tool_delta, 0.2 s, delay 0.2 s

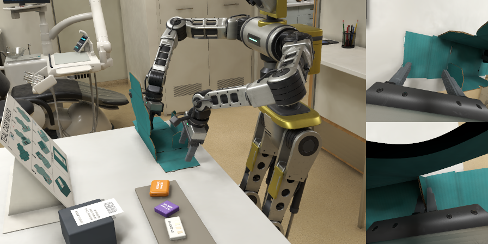R -176 636 1573, -24 97 -9, -35 0 94, 2. L -23 605 1297, -33 91 27, -21 -35 91, 77. Base. Camera 1502, -2 36 93, 100 5 0

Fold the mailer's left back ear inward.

R489500513500498499498 L570463510498501500511 B500500500
